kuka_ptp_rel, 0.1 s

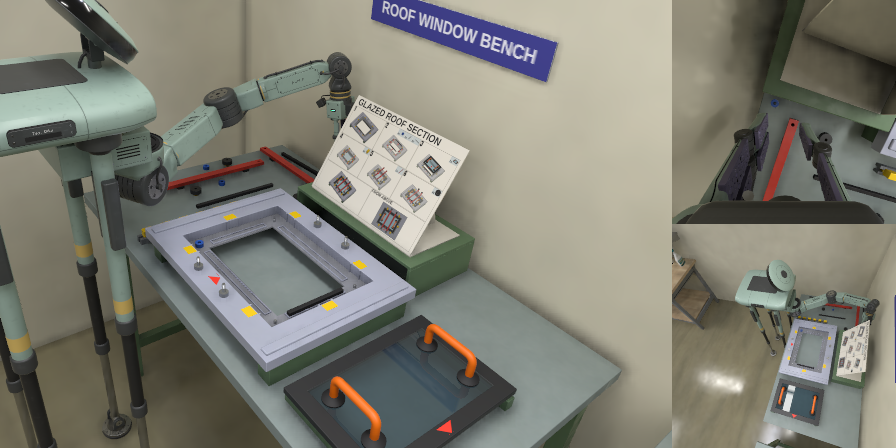R joints -29 103 75 55 -99 -103 42, 874 -30 188, 4 -16 -99, -96 -30 0, 40. Torso joints 603. Base. Camera -259 -1284 953, 57 63 -53, 77 -63 8

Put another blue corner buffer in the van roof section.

PTP_REL {A1 0.07, A2 -1.86, A3 0.37, A4 0.07, A5 1.31, A6 1.25, A7 0.98}
